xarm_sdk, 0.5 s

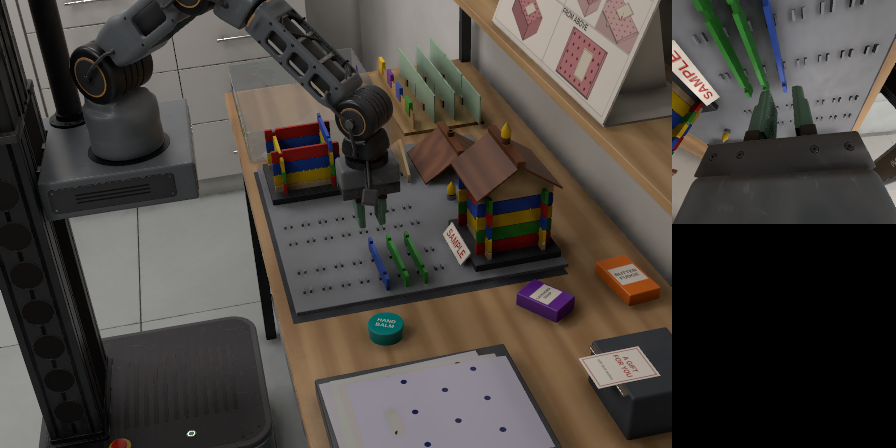R 459 -359 95, 0 1 -100, -100 -1 0, 22. Base. Camera 224 -1614 890, 12 84 -53, 98 -18 -7
arm.set_servo_cartesian([459.2, -358.7, 95.0, -180.0, 0.5, -89.2])
arm.set_gripper_position(202)
base.move(0.0, 0.0, 0.0)

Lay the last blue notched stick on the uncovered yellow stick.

arm.set_servo_cartesian([461.8, -394.6, 65.9, -179.8, 0.0, -89.2])
arm.set_gripper_position(206)
base.move(0.2, 0.0, 0.0)
